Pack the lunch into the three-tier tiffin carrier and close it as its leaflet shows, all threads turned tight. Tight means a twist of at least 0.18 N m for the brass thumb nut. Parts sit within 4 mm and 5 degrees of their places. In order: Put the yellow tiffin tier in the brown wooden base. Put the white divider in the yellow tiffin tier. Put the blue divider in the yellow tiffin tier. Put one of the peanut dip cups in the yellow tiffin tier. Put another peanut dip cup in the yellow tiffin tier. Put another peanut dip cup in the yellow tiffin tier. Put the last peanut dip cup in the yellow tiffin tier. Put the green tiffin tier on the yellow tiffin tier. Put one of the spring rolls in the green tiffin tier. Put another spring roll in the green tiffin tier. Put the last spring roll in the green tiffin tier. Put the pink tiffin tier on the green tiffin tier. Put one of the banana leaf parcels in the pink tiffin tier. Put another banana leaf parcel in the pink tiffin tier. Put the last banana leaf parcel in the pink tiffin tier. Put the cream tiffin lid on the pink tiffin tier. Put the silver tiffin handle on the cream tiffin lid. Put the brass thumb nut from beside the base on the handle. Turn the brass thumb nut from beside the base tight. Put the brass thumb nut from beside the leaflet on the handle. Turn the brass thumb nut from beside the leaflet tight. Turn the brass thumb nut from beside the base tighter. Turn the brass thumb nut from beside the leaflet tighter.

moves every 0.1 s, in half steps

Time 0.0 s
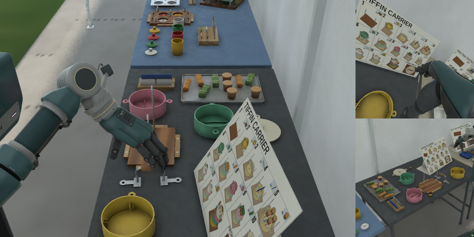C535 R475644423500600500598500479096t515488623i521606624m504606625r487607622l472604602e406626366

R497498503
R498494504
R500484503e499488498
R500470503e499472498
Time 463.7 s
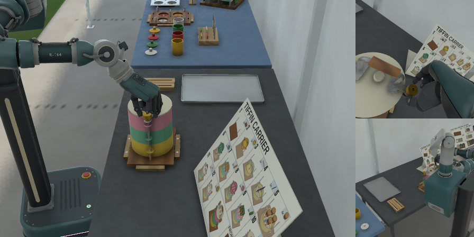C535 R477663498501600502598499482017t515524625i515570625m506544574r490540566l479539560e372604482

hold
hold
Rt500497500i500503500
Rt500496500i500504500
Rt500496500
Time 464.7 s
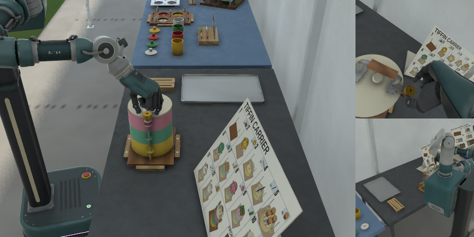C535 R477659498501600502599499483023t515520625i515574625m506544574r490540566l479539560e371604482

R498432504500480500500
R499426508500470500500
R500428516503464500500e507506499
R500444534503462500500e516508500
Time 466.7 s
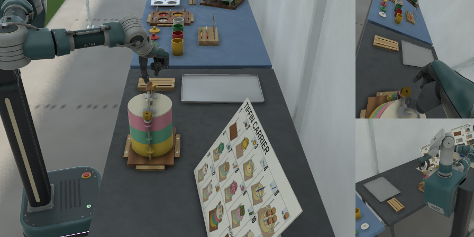C535 R477655540499600503553498585023t515520625i515574625m506544574r490540566l479539560e393602484

hold
R497498503
hold
hold
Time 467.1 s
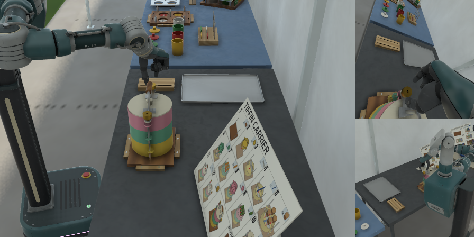C535 R477656540499600503551498586023t515520625i515574625m506544574r490540566l479539560e394602484

hold
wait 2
R496500501
hold
hold
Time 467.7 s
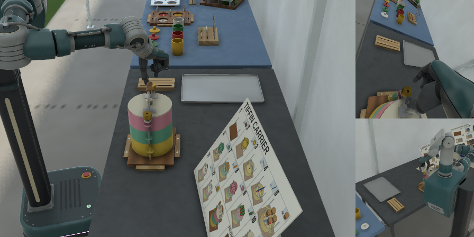C535 R477656540499600503551498586023t515520625i515574625m506544574r490540566l479539560e393602484

R497498503
hold
hold
hold
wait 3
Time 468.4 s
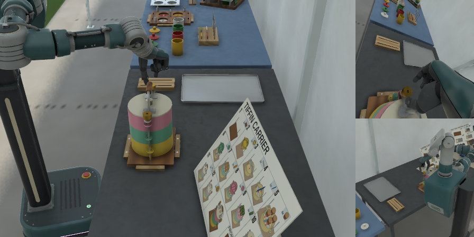C535 R477656540499600503551498586023t515520625i515574625m506544574r490540566l479539560e393602484

hold
hold
R496508501499502498500
R496516501497502497500
R496522501
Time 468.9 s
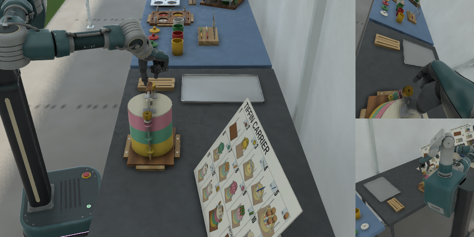C535 R477657540500600502552498585023t515520625i515574625m506544574r490540566l479539560e393602484

R497522500
R497520500499500498500
R497518503
R497510503
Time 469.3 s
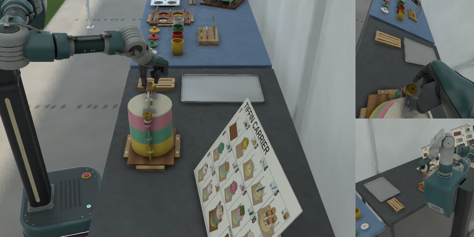C535 R477662539501600501552498585023t515520625i515574625m506544574r490540566l479539560e393602484

hold
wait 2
Rt500504500i499497500
Rt500506500i499495500
Rt500506500i500495500
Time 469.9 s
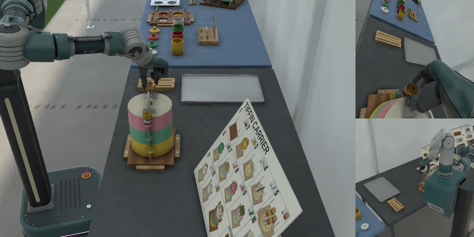C535 R477663539501600501552498585020t515523625i515572625m506544574r490540566l479539560e393602484

Rt500505500i500495500
Rt500505500i500494500
Rt500505500
Rt500501500i500498500
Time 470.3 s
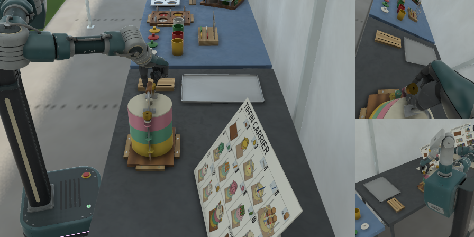C535 R477663539501600501552498585013t515527625i515567625m506544574r490540566l479539560e393602484

Rt500505498i501495498l500500499
Rt501509497i502490497m500500497r500500497l500500497
Rt501512497i502488497
Rm500500497r500500497l501500497
Rm500500497r500500497l501501497
Rm500500497
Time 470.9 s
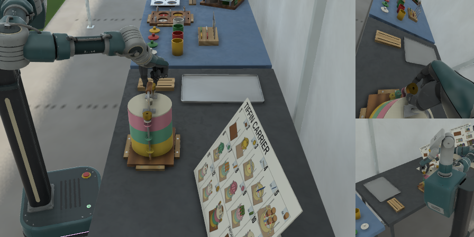C535 R477663539501600501552498585012t515528624i515566625m506544570r490540562l479540556e393602484

Rm500500497r500500497l500500498
Rm500500497r500501497l500500498
hold
Rm500500497r500501497l500501498
hold
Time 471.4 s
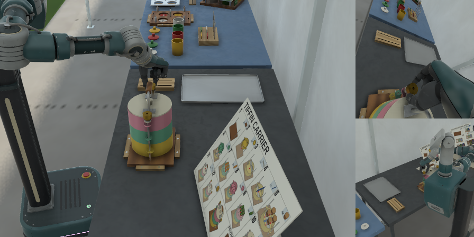C535 R477663539501600501552498585012t515528624i515566625m507544565r490541558l478540553e393602484

Rm500500497r500501498l500501498
hold
Rt501509498i501491498m500501498r500501499l500501499
Rt500506499i500495499
Rt500505499i500496499m500501501r500500501l500500501
Rm500500503r500500502l501499502
hold
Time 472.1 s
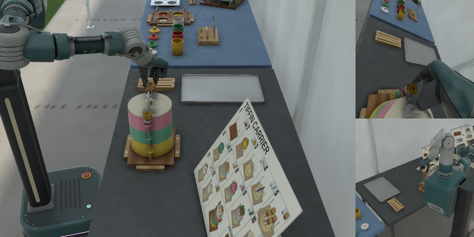C535 R477663539501600501552498585013t515528625i515567625m507545564r490542557l478541552e393602484

Ri501495499m500499503r500500502
Rt501511497i502489497m500500501r500500501
Rt500500499i500500499m500500501l500500501
Rt500495500i500505500m500500501r500500501l500500502
Rt496495500i504505500m500500502r500499502
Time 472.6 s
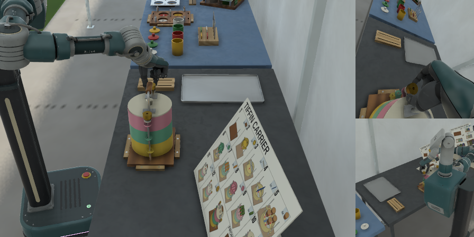C535 R477663539501600501552498585015t515526624i515568625m507544566r490542559l479541554e393602484

Rt489499500i510501500m500500502r500499502l500500502
Rt484504500i515496500m500500502r500499502
Rt485508500i514492500m500500502r500500502l500500502
Rt493509500i507492500m500500502
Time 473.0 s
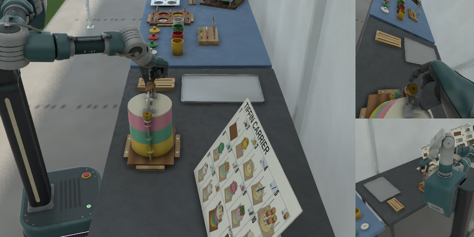C535 R477663539501600501552498585013t500527625i530567625m507544569r490541562l478541556e393602484

Rt503511500i499489499
Rt509513499i493487497r500500501
Rt511509500m500500501
Rt510507500
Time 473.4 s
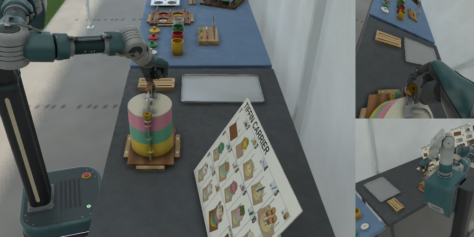C535 R477663539501600501552498585002t501535625i529560625m507544570r490541563l478541557e393602484

Rt510507499i494492497r500500501l501499501
Rt511507499i493492497
Rt512507498i492492497
Rt514507498i493492497
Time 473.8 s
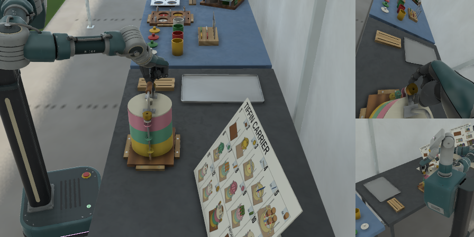C535 R477663540501600501552498585005t502533624i524562626m507544571r490541564l479540558e393602484

Rt515508497i494492496m500500501
Rt515509497i495491496
Rt513511497i495491497
Rt509510497
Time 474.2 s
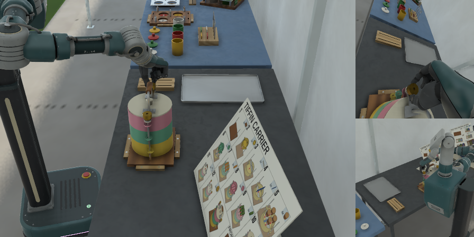C535 R477663540501600501552498586009t508530624i518564625m507544572r490541564l479540558e393602484

Rt508505499i497495499
Rt507497500i498503499
Rt507493501i498507500
Ri499506500
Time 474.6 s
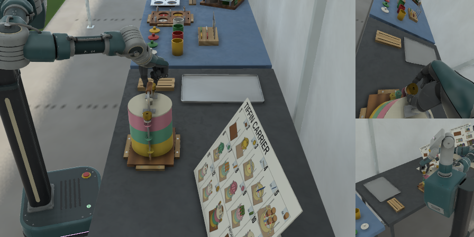C535 R477663539501600501552498585016t514525624i515569625m507544572r490541564l479540558e393602484

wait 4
Rm500500502r500500501
Rr499500502l500500501
hold
Rr500499501
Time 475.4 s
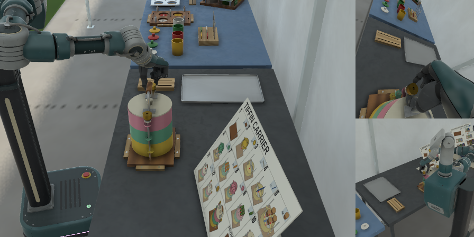C535 R477663539501600501552498585020t515523625i515572625m507544573r490540566l479540559e393602484

Rl500499501
hold
hold
hold
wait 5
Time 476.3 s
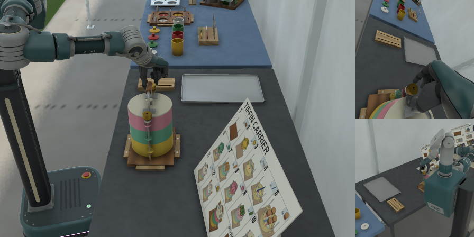C535 R477663539501600501552498585020t515523625i515572625m507544573r490540566l479539560e393602484

hold
hold
Rt500497500i500502500
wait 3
R497494503
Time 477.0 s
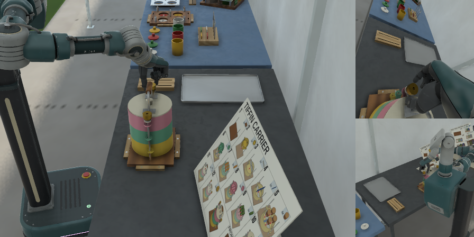C535 R477663539501600501552498585024t514520625i515573625m507544574r490540566l479539560e393602484

R497480503
R498464501
R498446501
R498434501
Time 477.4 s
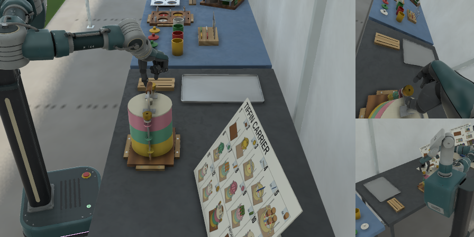C535 R477656539501600501552498585024t514520625i515573625m507544574r490540566l479539560e393601483

R498424501500502500500
R498424501
R497440503
R497462503501500502500
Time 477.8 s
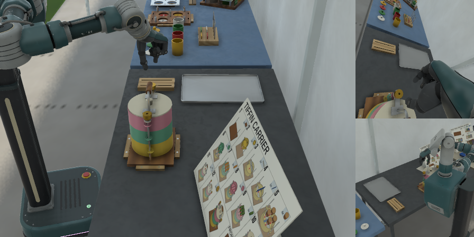C535 R477641539501600501553498585024t514520625i515573625m507544574r490540566l479539560e393601483

R498484501
hold
R497498503
hold
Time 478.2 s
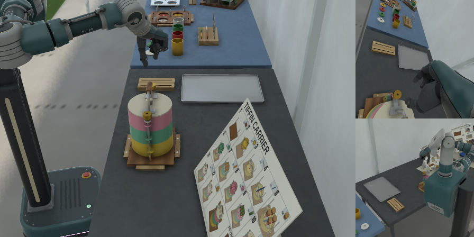C535 R477639539500600502553498585024t514520625i515573625m507544574r490540566l479539560e393601484

hold
hold
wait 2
Rt501499500i500503500m499499502
Rt500491501i501511501m499501513
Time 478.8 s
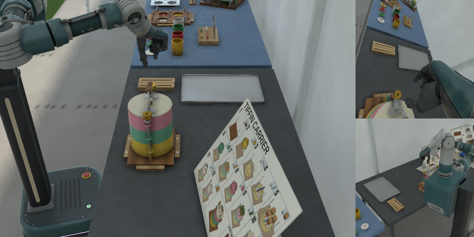C535 R477639539500600502553498585025t515519625i515575626m506543575r490540566l479539560e393601483

Rt500480501i502521501m498512534
Rt500473499i505526499m498542547
Rt501476497i506521498m500555537
Ri507512498m502550518
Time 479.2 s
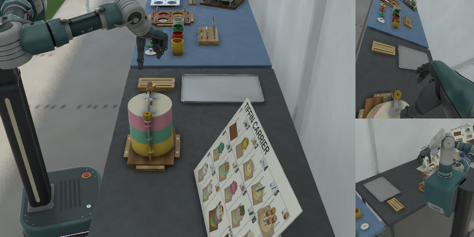C535 R477639539500600502553498585088t515492624i520603625m505587625r490540566l479539560e393601483

Rm502526502
Rm501512500
hold
hold
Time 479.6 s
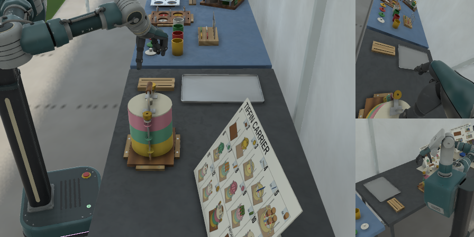C535 R477639539500600502553498585096t515488623i524605625m506606625r490540566l479539560e393601483

hold
hold
hold
hold
R497516503t499509502i500497501m500497500
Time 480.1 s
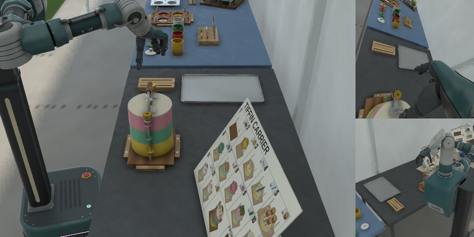C535 R477639539500600502553498585096t515488623i524605625m506606625r490540566l479539560e393601484

R497536503t499514502i500491501m500492500
R498556501t500517502i500488501m500488500
R498566501500498497500t500512500i500490500m500488500e496508498
R497558503t500510500i500491499m500488500
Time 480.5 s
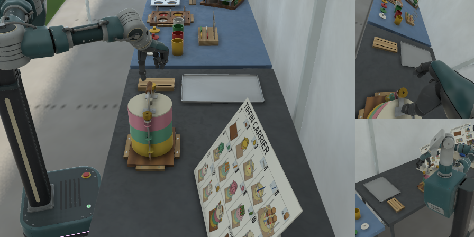C535 R477652539501600502552498585072t515506625i524592626m506593625r490540566l479539560e393601483

R496540501t500510500i500490500m500488500
R496518501t500513500i500489500m500488500
R497506503t500508500i500488500m500488500
Rt500502500i500490500m500493500
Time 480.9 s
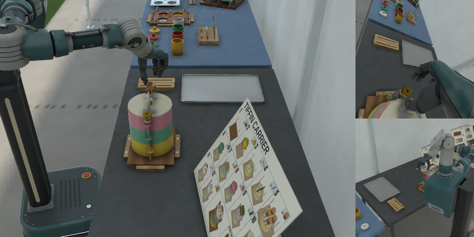C535 R477655539501600502552497585046t515517625i524578626m506579625r490540566l479539560e392602483

Rt500502500i500495500m500495500
Rt500502500i500497500m500496500
Rt500499500m500499500
Rt500504499i500496499m500497499l500501499
